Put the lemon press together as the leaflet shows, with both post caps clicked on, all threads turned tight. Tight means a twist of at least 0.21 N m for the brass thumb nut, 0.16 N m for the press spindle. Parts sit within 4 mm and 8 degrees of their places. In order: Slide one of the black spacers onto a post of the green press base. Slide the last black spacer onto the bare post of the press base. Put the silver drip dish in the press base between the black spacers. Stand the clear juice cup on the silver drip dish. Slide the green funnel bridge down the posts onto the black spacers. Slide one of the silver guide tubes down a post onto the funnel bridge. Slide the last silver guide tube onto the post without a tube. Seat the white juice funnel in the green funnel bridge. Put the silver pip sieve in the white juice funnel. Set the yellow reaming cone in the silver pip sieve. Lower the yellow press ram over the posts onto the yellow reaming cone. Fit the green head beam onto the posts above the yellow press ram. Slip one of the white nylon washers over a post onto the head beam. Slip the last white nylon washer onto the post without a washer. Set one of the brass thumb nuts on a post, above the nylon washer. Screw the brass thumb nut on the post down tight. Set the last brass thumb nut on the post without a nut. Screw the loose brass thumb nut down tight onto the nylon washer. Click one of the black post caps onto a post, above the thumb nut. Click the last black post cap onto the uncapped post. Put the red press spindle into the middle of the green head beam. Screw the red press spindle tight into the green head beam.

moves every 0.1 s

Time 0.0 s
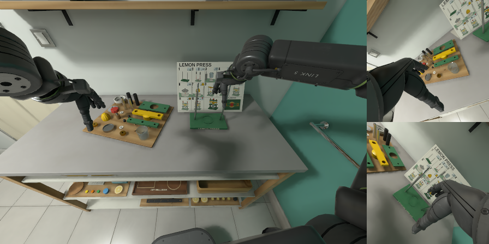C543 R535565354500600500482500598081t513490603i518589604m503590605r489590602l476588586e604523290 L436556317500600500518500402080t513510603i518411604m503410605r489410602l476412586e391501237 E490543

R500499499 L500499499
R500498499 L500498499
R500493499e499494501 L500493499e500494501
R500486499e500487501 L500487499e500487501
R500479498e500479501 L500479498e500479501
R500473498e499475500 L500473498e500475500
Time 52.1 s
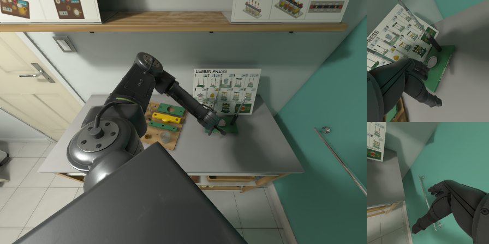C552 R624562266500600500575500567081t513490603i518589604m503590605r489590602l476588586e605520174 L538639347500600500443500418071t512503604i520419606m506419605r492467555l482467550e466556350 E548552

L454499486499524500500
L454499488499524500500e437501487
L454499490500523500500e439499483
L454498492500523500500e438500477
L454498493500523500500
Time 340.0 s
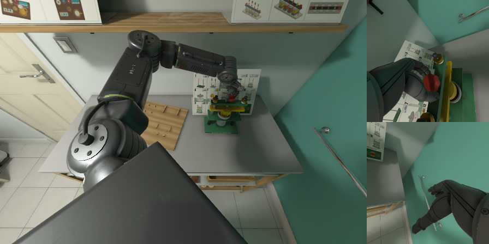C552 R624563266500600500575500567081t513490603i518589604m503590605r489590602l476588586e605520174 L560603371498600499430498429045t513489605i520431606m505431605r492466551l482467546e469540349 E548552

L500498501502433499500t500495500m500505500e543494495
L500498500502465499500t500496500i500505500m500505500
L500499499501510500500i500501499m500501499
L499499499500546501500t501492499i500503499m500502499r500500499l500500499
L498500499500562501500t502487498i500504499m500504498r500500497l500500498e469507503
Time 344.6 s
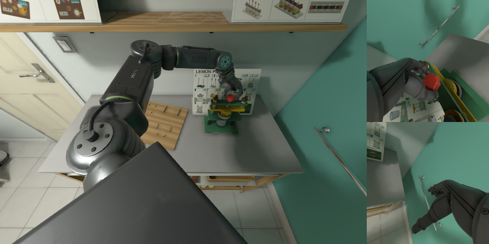C552 R624562266500600500575500567081t513490603i518589604m503590605r489590602l476588586e605520174 L560603372498600501400498498042t513488605i520433605m505434605r491466548l482465543e469545350 E548552

L501499497500440498500t500504500i499496500m500496500
L501498498501438499500i499497500m500498500
L501498500501435499500t500495500i500504500m500504500r500501508l500502507
L500498501502433499500i500505500
L500498500502443499500m500505500r500500506
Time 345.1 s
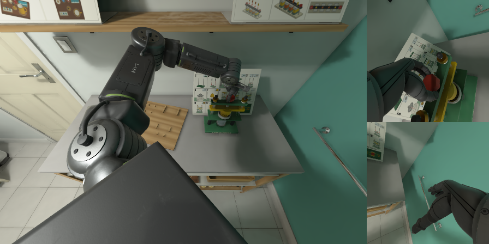C552 R624563266500600500575500567081t513490603i518589604m503590605r489590602l476588586e605520174 L560603372499600498444498417041t512488605i520434605m505434605r491467554l482467548e474538349 E548552

L500498499502482500500t500498500i500501500m500501500
L500499499501525500500t501494499i500502499m500501499r500499499e486503502
L499500499500554501500t502489499i500504500m500504499r500500497l501500498
L497500500500565500500t501488498
L497499500500565499500t499487498i500505500m500506499
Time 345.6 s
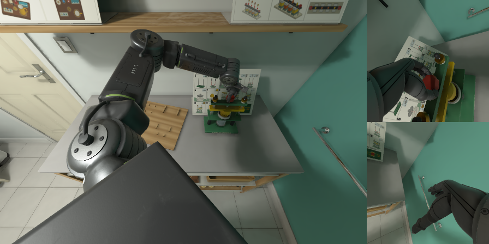C552 R624563266500600500575500567081t513490603i518589604m503590605r489590602l476588586e605520174 L561603371498600499423498436037t514485604i520436605m505435605r492466553l482467548e470540350 E548552

L498499501500562499500t498488498i499507499m500508499r500500498l501500498
L499499501500561499500t497489498r500500498
L500499501500562498500i499507499m500508498r500500498l500500498
L499499501499565498500r500500498l500500498e533524499
L499499500498566498500t496490498i500505499m500506498
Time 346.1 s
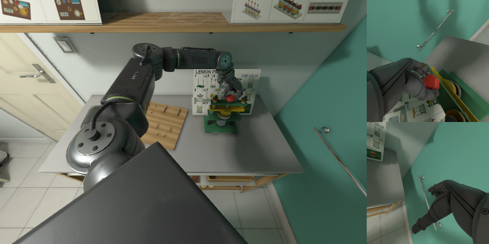C552 R624563266500600500575500567081t513490603i518589604m503590605r489590602l476588586e605520174 L560603372498600501403497525036t515485605i520436605m506436605r492466550l482467546e472549350 E548552

L500499500498536498500t498495500i500502500m500503500l501500500
L500499500499491498500t500501500i499500500m500500501r500500501l500500501
Re500500501 L500499500501455499500t500501500i499499500m500499500e468485503
L498499500501439500500t499501500i499498500m500498500l500500501
L498499498500437499500t500502500i500498500m500497500
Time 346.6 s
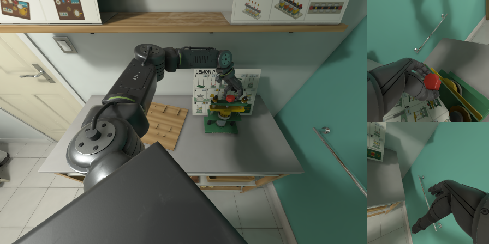C552 R624563266500600500575500567081t513490603i518589604m503590605r489590602l476588586e605520174 L560604372498600501401497514041t515487605i520434606m506434606r492467551l482467546e470547350 E548552

L500498497499439498500t500503500i500497500m500496500
L501499497500440498500t499504500i500496500m500496500r500500502l500500501e501482498
L501498498501438498500i500497500l500501502
L501498500501435499500t498494500i500505500m499506500r500500504l500500504
L500497501502432499500t498494500i500504500m499506500
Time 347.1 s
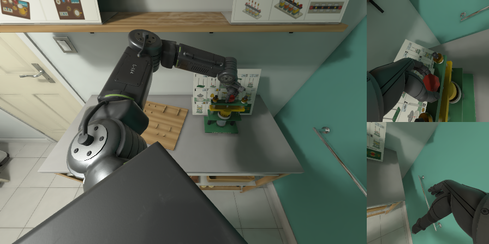C552 R624563266500600500575500567081t513490603i518589604m503590605r489590602l476588586e605520174 L560603371499600499431498428047t514490605i520431606m506431606r492467553l482468548e471539349 E548552

L500498500502440500500t499495500i500504500
L500498499502461500500m500501499e532497495
Lt502493499i500503499m500502499r500500499l500500499
Lt502488498i499505499m500504498r500500497l501500498
Lt502487498m500505499
